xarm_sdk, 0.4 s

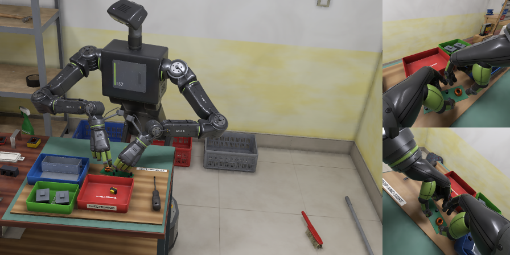R 479 37 63, -7 10 -99, 89 45 -1, 34, tips 15 22 124, 24 72 125, 6 71 125, -10 40 66, -21 40 60. L 483 76 51, -6 -57 -82, -99 10 0, 27, tips 15 -18 125, 15 -76 126, 6 -43 74, -10 -40 66, -22 -39 60. Base. Camera 1926 640 1165, -85 -15 -51, -22 97 7
right.set_servo_cartesian([478.6, 37.1, 63.0, -179.3, -7.1, 116.6])
right.set_gripper_position(302)
right.move_thumb(15.3, 22.5, 124.1)
right.move_index(23.7, 72.1, 125.1)
right.move_middle(5.9, 71.1, 124.8)
right.move_ring(-9.9, 40.1, 66.3)
right.move_little(-21.3, 39.6, 59.7)
left.set_servo_cartesian([483.4, 75.5, 51.4, -179.9, -34.7, -95.9])
left.set_gripper_position(239)
left.move_thumb(15.2, -17.7, 124.6)
left.move_index(14.9, -76.1, 125.7)
left.move_middle(6.2, -43.5, 74.4)
left.move_ring(-9.8, -40.3, 66.5)
left.move_little(-21.6, -39.0, 60.0)
base.move(0.0, 0.0, 0.0)

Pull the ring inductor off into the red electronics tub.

right.set_servo_cartesian([478.2, 37.5, 54.5, -179.2, -6.8, 116.5])
right.set_gripper_position(314)
right.move_thumb(15.4, 21.5, 124.2)
right.move_index(23.6, 72.5, 125.1)
right.move_middle(5.9, 71.6, 124.9)
right.move_ring(-9.8, 40.2, 65.9)
right.move_little(-21.3, 38.6, 59.6)
left.set_servo_cartesian([483.1, 76.3, 51.6, -179.9, -34.8, -95.9])
left.set_gripper_position(242)
left.move_thumb(15.1, -17.7, 124.6)
left.move_index(14.9, -76.8, 125.4)
left.move_middle(6.2, -43.3, 75.1)
left.move_ring(-10.7, -40.4, 65.9)
left.move_little(-21.2, -39.0, 60.4)
base.move(0.1, 0.1, 0.0)
